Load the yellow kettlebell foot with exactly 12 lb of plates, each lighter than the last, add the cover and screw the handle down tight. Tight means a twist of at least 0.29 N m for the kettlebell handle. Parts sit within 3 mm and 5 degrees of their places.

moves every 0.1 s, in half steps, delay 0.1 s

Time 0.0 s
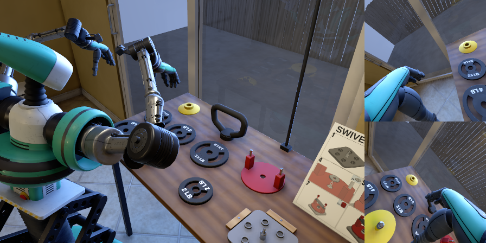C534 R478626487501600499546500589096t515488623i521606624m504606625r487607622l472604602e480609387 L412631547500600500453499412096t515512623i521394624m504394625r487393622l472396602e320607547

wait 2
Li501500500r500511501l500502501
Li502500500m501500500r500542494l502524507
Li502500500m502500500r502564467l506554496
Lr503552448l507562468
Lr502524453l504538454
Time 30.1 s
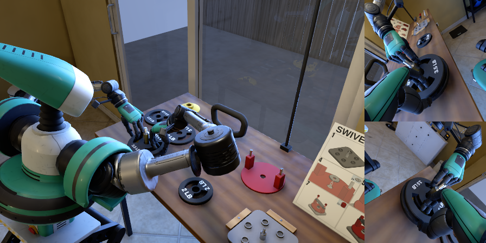C534 R474684478495600503419494559024t515528624i523566625m506566625r490543556l478541551e518613387 L444685498505600497419505559023t514467624i524430625m505428625r490458556l478458551e341644524

Rr500499505l501498506 Lt501505500i500503500m501504500r500501504l501502506
Lm500504500r500500503
Rr500500502l500500503 Lt500501500m500503500r500500502l500500503
R500500500r500500502l500500502 Lr500500502l500500502
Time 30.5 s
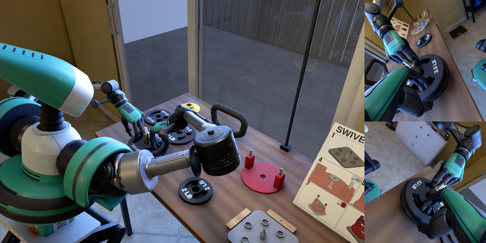C534 R474684478495600503419494559024t515527624i523566625m506566625r490541562l478539557e518613387 L445685498505600497419505559026t515472624i524432625m506431625r490459562l478460557e341644524

Li500501500m500502500r500500502
Rr500500502l501499502 Li500502500m500502500r500500502
Rr500500502l501500501 Lm500503499
Rl501500501
R500494500r500499501 L498494499r500500501
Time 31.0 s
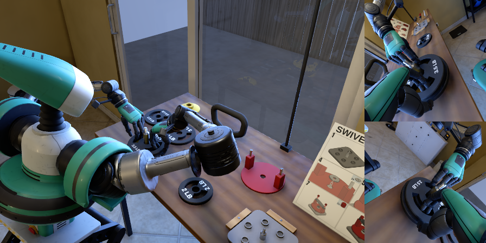C534 R474684478495600503419494559024t515527624i523566625m506566625r490541565l479539559e518613387 L445685498505600497419505559025t515473624i524433626m506432626r490459564l478460559e341644524

R500484500 L498484499
R499466502r500499501 L498466499
R498448499 L500444500m500503499
R500428500 L500422500i500499500m500499500
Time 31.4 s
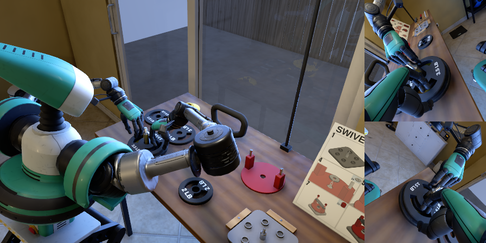C534 R474678478495600503419494559024t515527624i523566625m506566625r490540566l479539559e517612386 L444679498505600497419505559023t515473624i524434625m506435625r490459565l478460559e341642524

R500410500 L500406500i500499500l501500501e514462504
R500408500 L499404497m500498501r500500501e512460503
R500418500 L499414497e514466502
R500438500 L498434499e514478502
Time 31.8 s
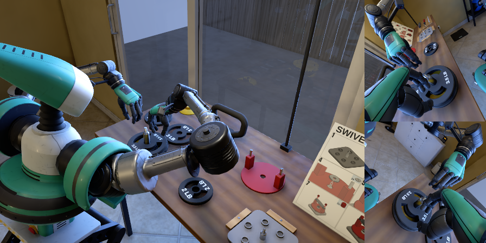C534 R474660478495600504419494559024t515527624i523566625m506567625r490540566l479539559e515607383 L444660498505600497419505559025t515473624i524433625m506433625r490459566l479461560e344635524

R500458500 L500456500e508482501
R500478500 L502476501
R500490500
hold
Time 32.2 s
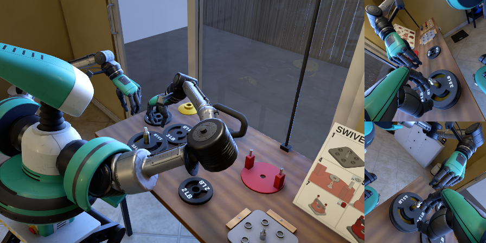C534 R474654478495600503419494559024t515527624i523566625m506566625r490540566l479539559e515606383 L445654498504600497419505559025t515473624i524433625m506433626r490459566l479461560e345632525

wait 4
L500500500
hold
hold
B500501496
B502503487
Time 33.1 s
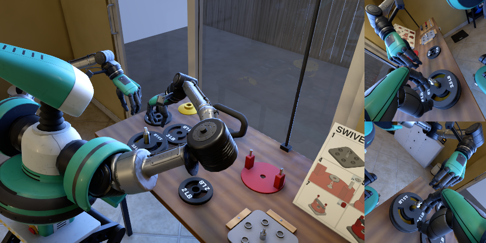C534 R474654478495600503419494559024t515527624i523566625m506566625r490540566l479539559e514606383 L445654498504600497419505559025t515473624i524433625m506433626r490459566l479461560e346632525

L500500500 B505507473
L501500503 B508511458
B510515446
R499500502 B512517436
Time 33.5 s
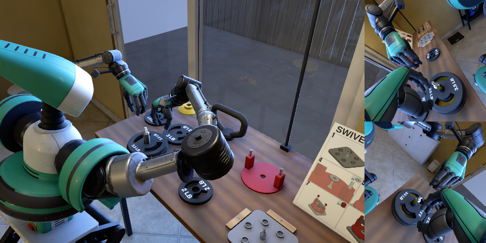C534 R480654473496600504427494568024t515527624i523566625m506567625r490540566l479539559e510606374 L453654497504600497426505568025t515473624i524433625m506433626r490459566l479461560e358632534

B513518429
B514519425
B515520424
B514519427
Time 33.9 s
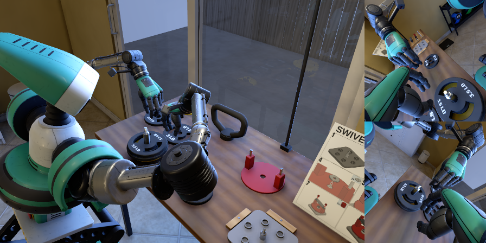C534 R490654462496600505443494582024t515527624i523566625m506567625r490540566l479539559e498606359 L469654491503600496442505582025t515473624i524433625m506433626r490459566l479461560e383632548

B513517433
B511515442
B509513452
B506509466
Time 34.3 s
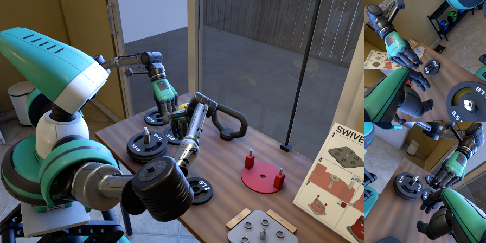C534 R496654452497600505457494590024t515527624i523566625m506566625r490540566l479539559e486606349 L480654484502600496457505590025t515473624i524433625m506433626r490459566l479461560e406632554

B503505481
hold
hold
hold
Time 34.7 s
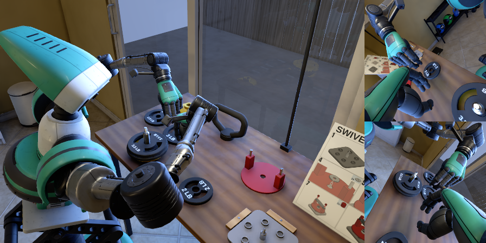C534 R497654449498600505461494592024t515527624i523566625m506567625r490540566l479539559e483606347 L482654482502600495461505592025t515473624i524433625m506433626r490459566l479461560e410632555

hold
hold
E508501
E532504
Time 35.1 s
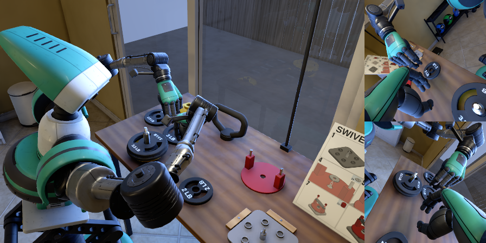C534 R497654450497600505460494592024t515527624i523566625m506567625r490540566l479539559e483606347 L482654482502600495460505592025t515473624i524433625m506433626r490459566l479461560e410632555

E565508
E597512
E616514
E617514
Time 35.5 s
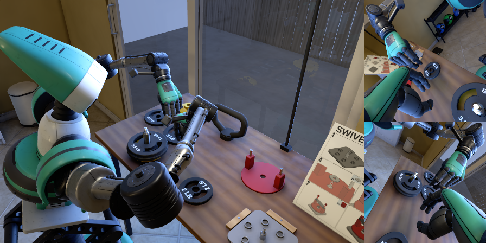C534 R497654450498600505460494592024t515527624i523566625m506567625r490540566l479539559e483606347 L482654482502600495460505592025t515473624i524433625m506433626r490459566l479461560e410632555

E598512
E564508
hold
hold
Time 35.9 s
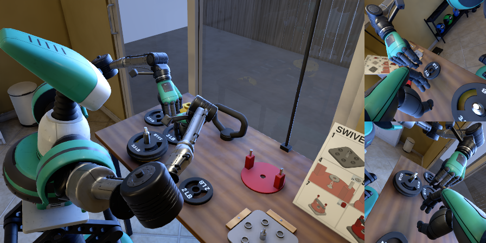C534 R497654450498600505460494592024t515527624i523566625m506567625r490540566l479539559e483606347 L482654482502600495460505592025t515473624i524433625m506433626r490459566l479461560e410632555

hold
hold
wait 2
L496502509t500503500i500498500m500498500
L492508523500498500500t500508500i500492500m500493500
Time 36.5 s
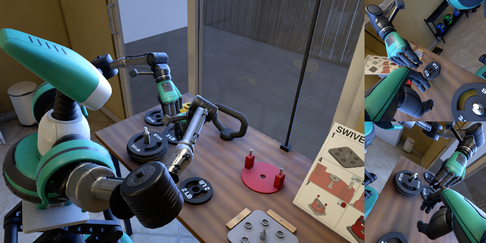C534 R497654450497600505460494592024t515527624i523566625m506566625r490540566l479539559e483606347 L482654483502600496460505592026t515473624i524433625m506433626r490459566l479461560e410633555

L487518546502496501500t500513500i500487500m500487500
L481526569502494501500t500513500i500487500m500487500
L477532587502492501500
L472538599502490501500
